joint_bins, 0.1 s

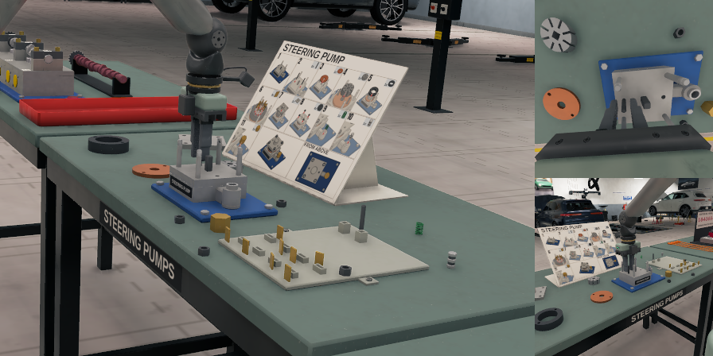R joints -3 31 6 100 -4 49 12, 561 72 74, 0 0 -100, -2 -100 0, 22. Torso joints 516. Base. Camera -196 -1389 460, 51 82 -25, 86 -51 7

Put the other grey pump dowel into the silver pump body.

129 124 128 123 129 137 127 51 128 128 128 128
